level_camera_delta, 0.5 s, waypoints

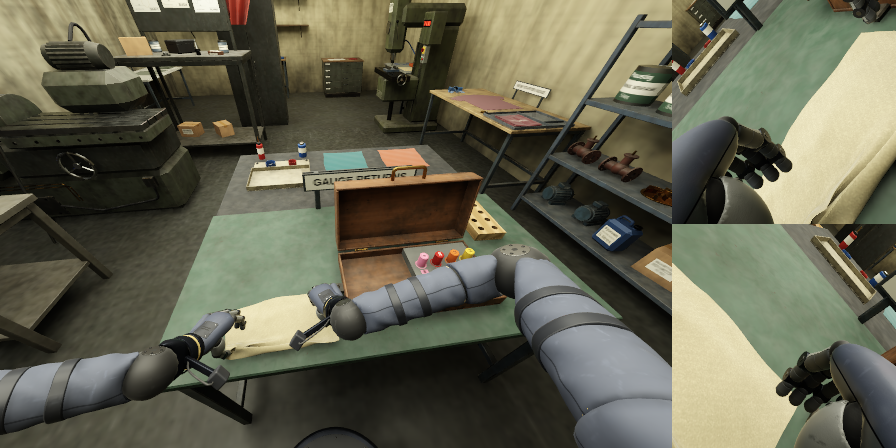R -43 604 303, -3 99 11, -48 -11 87, 50, tips 15 14 124, 21 79 125, 4 79 126, -12 80 122, -28 82 109. L -263 604 230, 0 99 12, -22 11 -97, 50, tips 15 -15 125, 21 -79 125, 4 -79 126, -13 -79 121, -27 -82 109. Base. Head 0 42. Camera 682, 0 67 74, 100 0 0

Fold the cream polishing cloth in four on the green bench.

R462495550490429493501t500500500i500500500m500500500r500500500l500500500 L525494498489571503501t500501500i500500500m500500500r500500500l500500500 B500500500 E501500
